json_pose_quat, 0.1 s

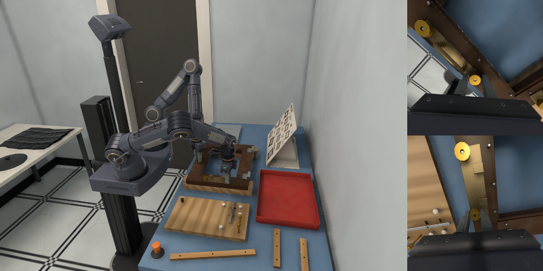R 519 -8 91, 0 0 -100, 9 100 0, 23. L 314 167 90, 0 0 -100, 68 -73 0, 31. Base. Camera 705 -1111 907, -24 86 -45, 97 24 -5
{"right": {"position": [0.519, -0.008, 0.091], "rotation": [0.002, 0.043, 0.999, -0.001], "gripper": 0.023}, "left": {"position": [0.314, 0.167, 0.090], "rotation": [0.001, -0.930, -0.367, 0.000], "gripper": 0.031}, "base": [0.000, 0.000, 0.000]}

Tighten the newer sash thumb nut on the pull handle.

{"right": {"rotation": [0.001, 0.166, 0.986, -0.001], "gripper": 0.018}, "left": {"position": [0.314, 0.167, 0.103]}}
